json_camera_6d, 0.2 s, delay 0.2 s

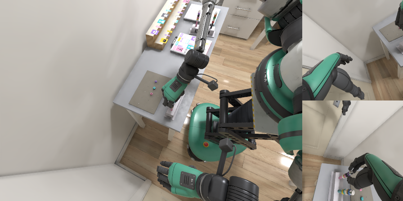R 103 7 615, 10 39 92, -78 60 -16, 16, tips 15 31 124, 24 63 125, 6 63 126, -10 41 64, -21 39 57. L 94 236 458, 10 39 92, 97 16 -17, 96, tips 15 12 123, 21 -106 124, 4 -106 125, -13 -107 122, -28 -104 102. Base. Camera 1537, -10 -39 -92
{"right": {"position": [0.103, 0.007, 0.615], "rotation": [0.613, 0.702, -0.363, -0.783, 0.600, -0.165], "gripper": 0.016, "thumb": [0.015, 0.031, 0.124], "index": [0.024, 0.063, 0.125], "middle": [0.006, 0.063, 0.126], "ring": [-0.010, 0.041, 0.064], "little": [-0.021, 0.039, 0.057]}, "left": {"position": [0.094, 0.236, 0.458], "rotation": [0.217, -0.906, 0.363, 0.971, 0.163, -0.174], "gripper": 0.096, "thumb": [0.015, 0.012, 0.123], "index": [0.021, -0.106, 0.124], "middle": [0.004, -0.106, 0.125], "ring": [-0.013, -0.107, 0.122], "little": [-0.028, -0.104, 0.102]}, "base": [0.000, 0.000, 0.000]}

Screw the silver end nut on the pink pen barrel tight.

{"right": {"position": [0.100, 0.007, 0.615], "rotation": [0.838, 0.462, -0.290, -0.537, 0.793, -0.290], "gripper": 0.002, "thumb": [0.015, 0.039, 0.124], "index": [0.024, 0.054, 0.125], "middle": [0.006, 0.052, 0.125], "ring": [-0.010, 0.040, 0.066], "little": [-0.021, 0.039, 0.060]}, "left": {"position": [0.094, 0.236, 0.458], "rotation": [0.216, -0.906, 0.363, 0.971, 0.162, -0.174], "gripper": 0.096, "thumb": [0.015, 0.012, 0.123], "index": [0.021, -0.106, 0.124], "middle": [0.004, -0.106, 0.125], "ring": [-0.013, -0.107, 0.122], "little": [-0.028, -0.104, 0.102]}, "base": [0.000, 0.000, 0.000]}
